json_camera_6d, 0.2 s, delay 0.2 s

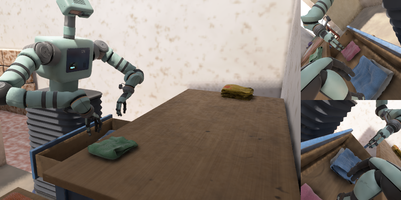R -264 148 1129, -1 97 26, 42 -23 88, 38, tips 12 14 105, 18 64 105, 3 65 106. L -156 70 1334, -1 97 25, 40 -22 89, 39, tips 13 -14 105, 18 -65 106, 4 -65 105. Base. Camera 1214, 1 -97 -25
{"right": {"position": [-0.264, 0.148, 1.129], "rotation": [-0.906, -0.116, 0.408, 0.424, -0.231, 0.876], "gripper": 0.038, "thumb": [0.012, 0.014, 0.105], "index": [0.018, 0.064, 0.105], "middle": [0.003, 0.065, 0.106]}, "left": {"position": [-0.156, 0.070, 1.334], "rotation": [-0.916, -0.111, 0.386, 0.402, -0.222, 0.889], "gripper": 0.039, "thumb": [0.013, -0.014, 0.105], "index": [0.018, -0.065, 0.106], "middle": [0.004, -0.065, 0.105]}, "base": [0.000, 0.000, 0.000]}

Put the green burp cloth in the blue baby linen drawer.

{"right": {"position": [-0.270, 0.109, 1.080], "rotation": [-0.899, -0.121, 0.421, 0.438, -0.270, 0.858], "gripper": 0.038, "thumb": [0.012, 0.015, 0.105], "index": [0.018, 0.064, 0.105], "middle": [0.003, 0.065, 0.105]}, "left": {"position": [-0.150, 0.018, 1.327], "rotation": [-0.915, -0.114, 0.386, 0.403, -0.221, 0.888], "gripper": 0.038, "thumb": [0.013, -0.013, 0.104], "index": [0.018, -0.065, 0.105], "middle": [0.004, -0.065, 0.105]}, "base": [0.000, 0.000, 0.000]}
